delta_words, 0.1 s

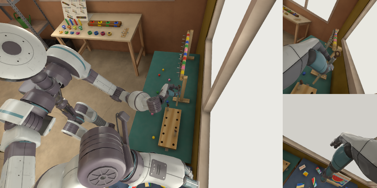R 6 509 47, 0 100 0, 97 0 -26, 119, tips 21 -14 152, 30 130 154, 6 130 155. L 149 933 609, 85 51 17, 19 0 -98, 0, tips 21 -44 153, 24 -75 154, 9 -54 84. Base. Camera 1253, -11 83 54, 99 13 0

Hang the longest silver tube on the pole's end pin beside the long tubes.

R left 1 up 1 away 2 tipaway 0t500500500 L left 14 up 26 away 62 cw 6 close 1t501493498i501507498m500500497 B500500500
